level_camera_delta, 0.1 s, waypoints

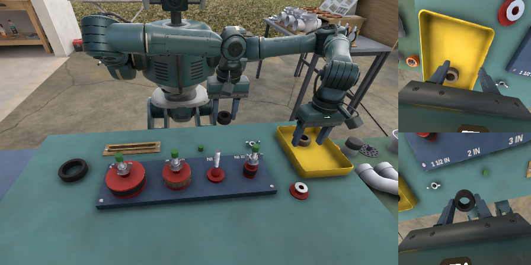R 80 362 508, 0 100 -1, -100 0 -9, 45. L 328 409 444, 0 100 0, -99 0 -10, 67. Base. Camera 473, 0 65 76, 100 -1 0

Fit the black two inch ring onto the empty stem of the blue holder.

R498477487501500500496 L488501473500500501500 B501500500
